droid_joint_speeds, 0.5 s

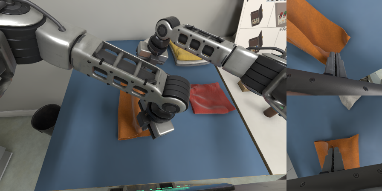R joints 62 20 -68 70 74 -71 -138, 548 -39 119, 11 39 -92, 3 -92 -39, 2. L joints 88 -5 -112 104 82 -86 -141, 291 -28 118, 11 26 -96, -94 -29 -18, 2. Torso joints 445. Base. Head -5 55. Camera 112 -6 547, 57 -5 -82, -9 -100 0

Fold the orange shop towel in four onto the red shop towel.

[-0.12, 0.10, 0.07, -0.09, 0.12, 0.07, -0.26, 0.95, -0.15, -0.33, -0.09, -0.46, 0.06, -0.12, 0.00, 1.00, 0.000, 0.000, 0.000, 0.000, 0.00, 0.00]
